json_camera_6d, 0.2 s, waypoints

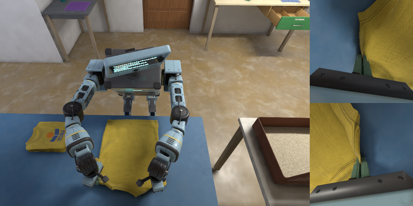R -298 411 940, 0 71 70, -28 67 -69, 3. L -2 428 929, -7 71 70, -23 -70 68, 2. Base. Camera 1000, 0 -65 -76
{"right": {"position": [-0.298, 0.411, 0.940], "rotation": [0.961, 0.196, -0.194, -0.276, 0.673, -0.686], "gripper": 0.003}, "left": {"position": [-0.002, 0.428, 0.929], "rotation": [-0.971, 0.111, -0.211, -0.228, -0.696, 0.681], "gripper": 0.002}, "base": [0.000, 0.000, 0.000]}

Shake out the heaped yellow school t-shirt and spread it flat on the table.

{"right": {"position": [-0.298, 0.413, 0.935], "rotation": [0.961, 0.191, -0.201, -0.277, 0.672, -0.687], "gripper": 0.048}, "left": {"position": [-0.002, 0.429, 0.925], "rotation": [-0.972, 0.105, -0.209, -0.222, -0.699, 0.680], "gripper": 0.050}, "base": [0.000, 0.000, 0.000]}
